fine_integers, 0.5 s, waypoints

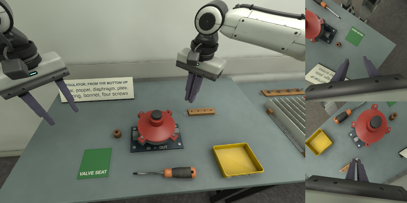R 506 -139 142, 0 -1 -100, 65 76 -1, 8. L 403 267 177, 0 0 -100, -70 71 0, 57. Base. Head 0 46. Camera 150 0 489, 70 0 -72, 0 -100 0
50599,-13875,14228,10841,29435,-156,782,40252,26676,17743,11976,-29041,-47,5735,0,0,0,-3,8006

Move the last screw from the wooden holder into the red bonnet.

47747,-6147,12795,10845,29477,-66,0,40262,26689,17730,11978,-29040,-35,5735,-6,-1,0,-28,7999
